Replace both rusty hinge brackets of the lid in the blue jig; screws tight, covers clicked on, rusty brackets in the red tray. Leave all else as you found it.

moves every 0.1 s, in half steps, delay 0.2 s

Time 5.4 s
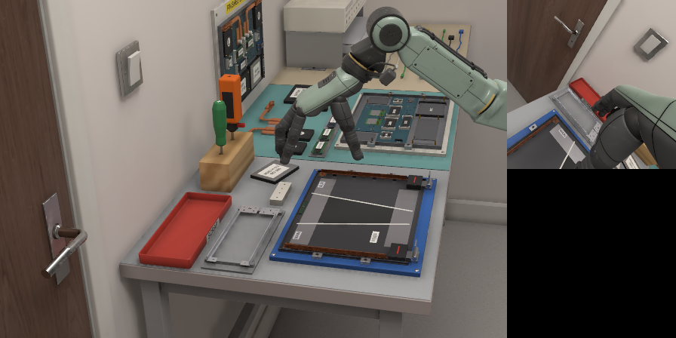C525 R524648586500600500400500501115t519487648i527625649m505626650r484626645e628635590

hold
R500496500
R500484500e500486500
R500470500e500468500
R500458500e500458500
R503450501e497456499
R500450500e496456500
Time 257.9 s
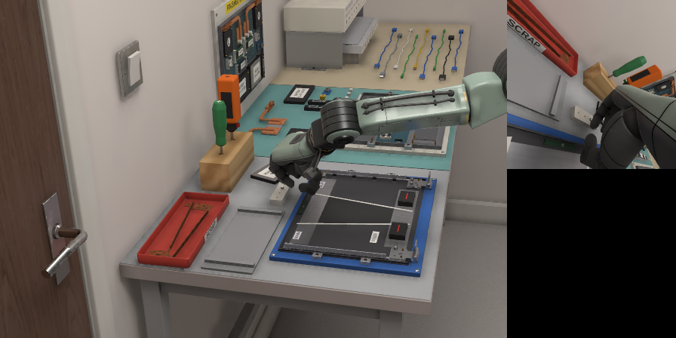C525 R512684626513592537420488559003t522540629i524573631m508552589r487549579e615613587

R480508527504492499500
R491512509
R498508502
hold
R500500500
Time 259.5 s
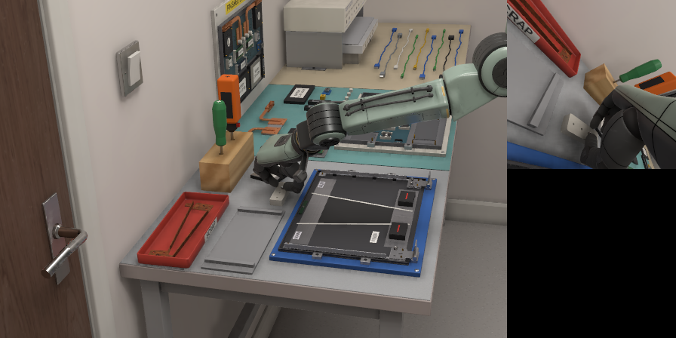C525 R506688633511591540417487554003t522540628i524572631m508552589r487549579e608609590

Ri501495500
Ri501495500
Rt500503500i500495500
Ri500495500
Rt500503500
Rt501500500i500499500
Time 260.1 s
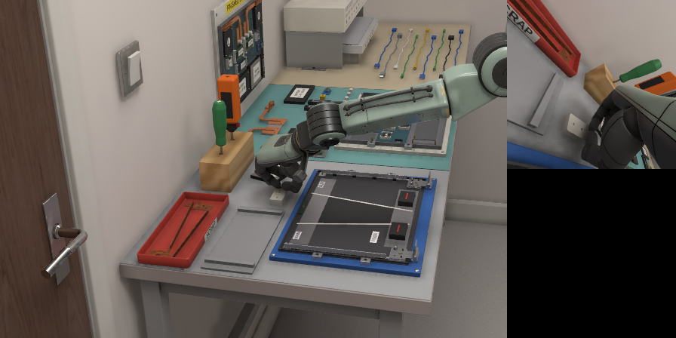C525 R506688633511591540417487554000t522545628i525565631m508552589r487549579e608609590

R502504500t501502498i501498498m500500497r500500498
Rm500500496r500500496
Rt500503499i500496499
Rm500500496r500500497
Rm500500496r500500497
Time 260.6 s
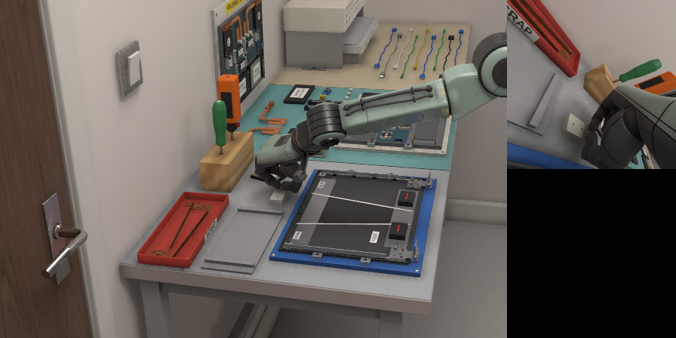C525 R506688633511591540417487554000t522545628i525565630m508552586r487549576e608609590

R502500500m500500496r500500497
R502496500
R500494500i501497498m500501498r500501498
R500492500i500498498
R500492500m500501500r500501500
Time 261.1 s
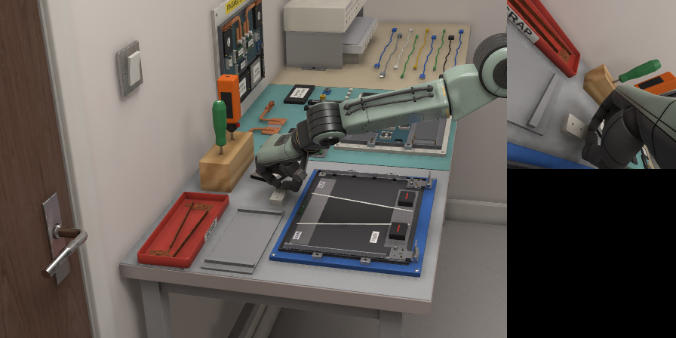C525 R506688633511591540417487554000t522545629i525564631m508553581r487549572e609610590

Rm500500501
Rr500500501
hold
hold
R503492495
R506486489500502500500
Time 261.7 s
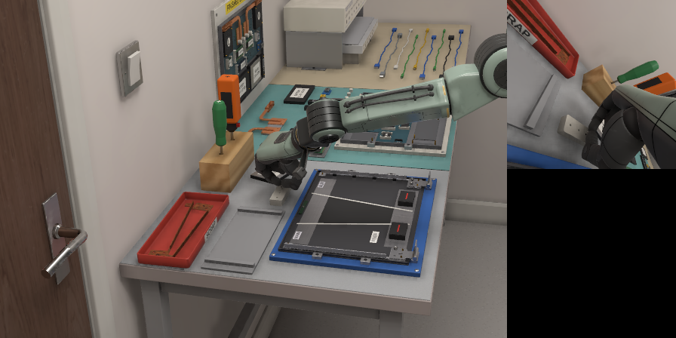C525 R506687633511591540417487554000t522545629i525565631m508553581r487550572e609610590

R515490469500506500500
R526494449500510500500
R535496430500512500500
R543498416500514500500i501497498
R546498408500516498500t501504498i501496498m500500499r500500499
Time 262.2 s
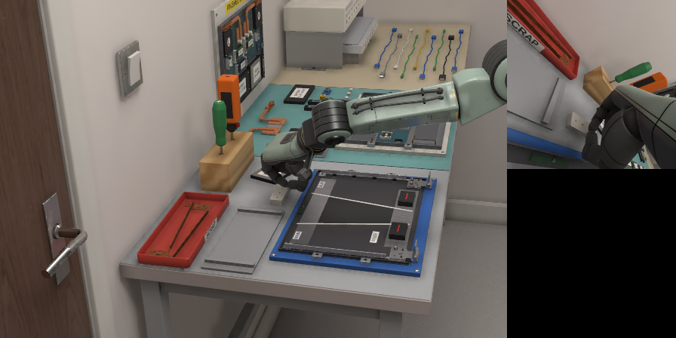C525 R512684623514591539420487559000t522545629i525565631m508553581r487550572e614613585

R548500405500518498500m500500497r500501498
R547498403500518498500t501505498i501495498r500501497
R550498405500518498500t501505497i501495497m500500497r500501497
R550498405500518498500m500501497r500501497
R547498403498518498500t501506497i501494497
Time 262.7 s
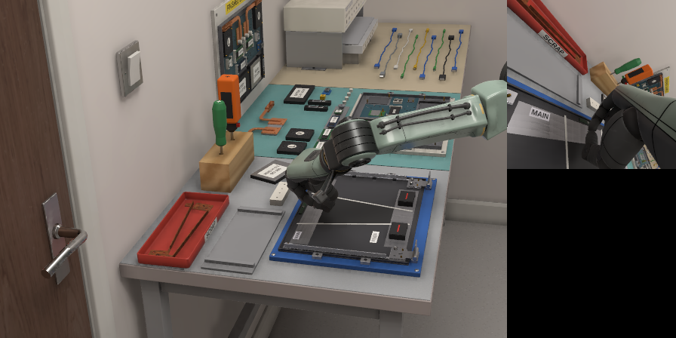C525 R525684597519591536431486571000t522545629i525564631m508553578r487551570e620615577

R546498406498518498500
R543498412500516498500
R537500425500514498500
R531500440500512498500
R520498458498508498500
